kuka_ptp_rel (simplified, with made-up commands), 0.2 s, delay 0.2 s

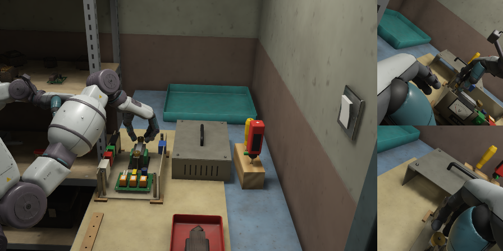R joints 22 15 -24 120 -7 -97 52, 593 -129 901, 3 8 -100, 90 -44 -1, 24, tips 18 34 152, 35 78 154, 8 80 155. L joints -11 32 -14 130 54 -31 43, 417 45 936, 7 -92 -39, -100 -7 0, 105, tips 21 5 153, 30 -121 155, 6 -121 154. Torso joints 553. Base. Camera 77 -1203 1549, 50 74 -45, 84 -54 3

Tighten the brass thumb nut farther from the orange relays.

R: PTP_REL {A1 0.37, A2 3.12, A3 0.34, A4 0.29, A5 7.67, A6 4.16, A7 -7.07}
R: GRIP(33.8)
R: SET_middle({middle_x 1.0, middle_y -0.4, middle_z 0.0})
L: PTP_REL {A1 -0.02, A2 0.04, A3 0.01, A4 0.00, A5 0.06, A6 0.05, A7 -0.02}
